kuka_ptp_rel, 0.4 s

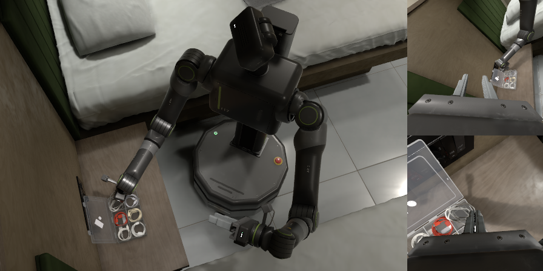R joints 19 14 72 -9 -89 -104, 517 -396 83, 3 -38 -92, -97 -24 6, 2. L joints 56 27 91 -78 89 -92, 574 95 632, 2 -97 -25, -54 20 -82, 33. Torso joints 558. Camera 894 205 1843, -41 -20 -89, -45 89 1

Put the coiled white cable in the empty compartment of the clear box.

R: PTP_REL {A1 -0.88, A2 2.88, A3 2.13, A4 9.07, A5 0.67, A6 11.96}
R: GRIP(0.0)
